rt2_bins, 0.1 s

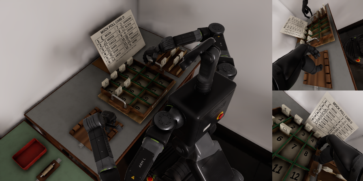R 476 -134 154, 1 0 -100, 98 21 1, 28, tips 15 25 125, 24 68 126, 6 68 125, -10 40 66, -22 39 59. L 256 348 165, 0 0 -100, -54 84 0, 30, tips 15 -25 124, 24 -70 125, 7 -69 125, -10 -41 66, -22 -39 60. Base. Camera -261 634 1150, 48 -42 -77, -66 -75 1

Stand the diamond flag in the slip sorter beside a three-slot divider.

0 126 110 128 128 128 128 180 128 128 128 128 128 128 128 128 128 128 128 128 128 128 128 128 128 128 128 128 128 175 128 128 128 128 128 128 128 128 128 128 128 128 128 128 128 128 128 128
